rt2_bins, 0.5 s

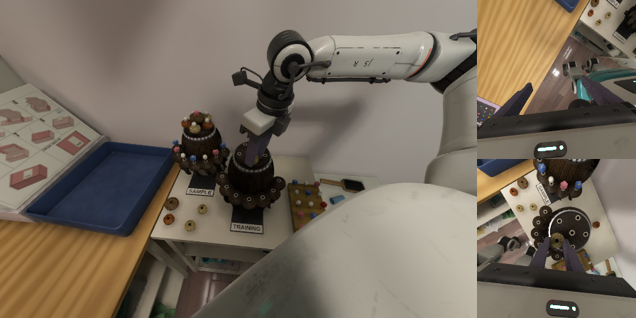R 386 -267 276, 17 5 -98, 25 -97 0, 35. L 208 309 511, 0 0 -100, 0 -100 0, 128. Base. Head -34 45. Camera 137 -46 600, 59 -39 -71, -56 -83 0

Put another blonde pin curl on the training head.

0 128 128 128 128 128 128 156 128 128 128 128 128 128 0 128 128 128 128 128
